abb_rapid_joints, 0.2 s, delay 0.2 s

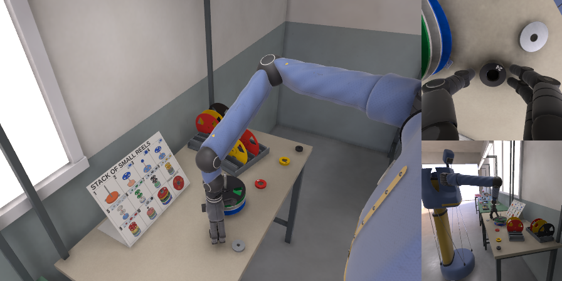R joints 87 24 -116 107 -64 -11 41, 644 -53 28, 0 1 -100, -64 77 1, 70, tips 0 -46 177, 15 46 178, -15 46 178. Torso joints 839. Base. Camera 208 611 1040, 45 -68 -58, -85 -52 -4
MoveAbsJ [86.5,24.1,-116.2,106.8,-64.0,-10.9,41.1], vmax, fine, tool0;
g_MoveTo 69.6;
Set_thumb [0.0,-46.4,176.9];
Set_index [15.2,45.8,178.2];
Set_middle [-15.2,45.7,178.5];
Set_torso [838.8];
Set_base [0.0,0.0,0.0];

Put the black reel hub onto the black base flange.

MoveAbsJ [86.4,24.2,-116.3,106.8,-63.8,-11.1,40.9], vmax, fine, tool0;
g_MoveTo 47.9;
Set_thumb [0.0,-34.4,176.9];
Set_index [15.2,33.8,178.2];
Set_middle [-15.2,33.7,178.5];
